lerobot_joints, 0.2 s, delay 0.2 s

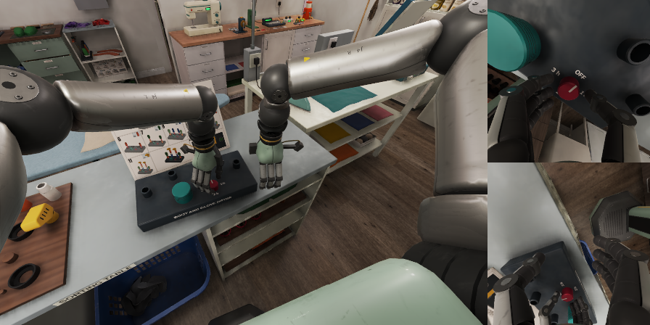R joints 122 40 -127 114 -67 16 -9, 491 -232 989, -1 0 -100, -98 21 1, 77, tips 0 -48 144, 23 46 146, 0 47 146, -23 46 146. L joints 108 -8 -123 70 -63 34 -60, 549 -60 947, -11 0 -99, 65 -75 -7, 49, tips 0 35 145, 23 -32 147, 0 -32 147, -23 -32 147. Torso joints 749. Base. Camera 132 -29 1476, 64 -22 -73, -33 -94 0
{"right_j1.pos": 121.9, "right_j2.pos": 40.2, "right_j3.pos": -126.8, "right_j4.pos": 113.9, "right_j5.pos": -67.1, "right_j6.pos": 15.9, "right_j7.pos": -8.5, "right_grip.pos": 61, "right_thumb_x.pos": 0.0, "right_thumb_y.pos": -47.7, "right_thumb_z.pos": 144.4, "right_index_x.pos": 23.0, "right_index_y.pos": 46.0, "right_index_z.pos": 146.2, "right_middle_x.pos": 0.0, "right_middle_y.pos": 47.0, "right_middle_z.pos": 146.3, "right_ring_x.pos": -23.0, "right_ring_y.pos": 46.5, "right_ring_z.pos": 146.5, "left_j1.pos": 107.8, "left_j2.pos": -8.1, "left_j3.pos": -123.2, "left_j4.pos": 69.7, "left_j5.pos": -62.8, "left_j6.pos": 34.5, "left_j7.pos": -59.6, "left_grip.pos": 39, "left_thumb_x.pos": 0.0, "left_thumb_y.pos": 35.0, "left_thumb_z.pos": 144.9, "left_index_x.pos": 23.0, "left_index_y.pos": -31.8, "left_index_z.pos": 146.7, "left_middle_x.pos": 0.0, "left_middle_y.pos": -32.1, "left_middle_z.pos": 146.5, "left_ring_x.pos": -23.0, "left_ring_y.pos": -31.6, "left_ring_z.pos": 146.6, "t1.pos": 749.2, "forward.pos": 0.0, "left.pos": 0.0, "turn_left.pos": 0.0}

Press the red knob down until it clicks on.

{"right_j1.pos": 121.8, "right_j2.pos": 40.2, "right_j3.pos": -126.8, "right_j4.pos": 113.8, "right_j5.pos": -67.1, "right_j6.pos": 15.9, "right_j7.pos": -8.6, "right_grip.pos": 61, "right_thumb_x.pos": 0.0, "right_thumb_y.pos": -48.4, "right_thumb_z.pos": 144.4, "right_index_x.pos": 23.0, "right_index_y.pos": 45.6, "right_index_z.pos": 146.0, "right_middle_x.pos": 0.0, "right_middle_y.pos": 46.6, "right_middle_z.pos": 146.3, "right_ring_x.pos": -23.0, "right_ring_y.pos": 46.7, "right_ring_z.pos": 146.5, "left_j1.pos": 110.0, "left_j2.pos": -5.5, "left_j3.pos": -120.6, "left_j4.pos": 77.3, "left_j5.pos": -62.1, "left_j6.pos": 26.4, "left_j7.pos": -54.6, "left_grip.pos": 38, "left_thumb_x.pos": 0.0, "left_thumb_y.pos": 34.2, "left_thumb_z.pos": 144.9, "left_index_x.pos": 23.0, "left_index_y.pos": -31.7, "left_index_z.pos": 146.8, "left_middle_x.pos": 0.0, "left_middle_y.pos": -33.0, "left_middle_z.pos": 147.0, "left_ring_x.pos": -23.0, "left_ring_y.pos": -31.3, "left_ring_z.pos": 146.6, "t1.pos": 749.1, "forward.pos": 0.0, "left.pos": 0.0, "turn_left.pos": 0.0}
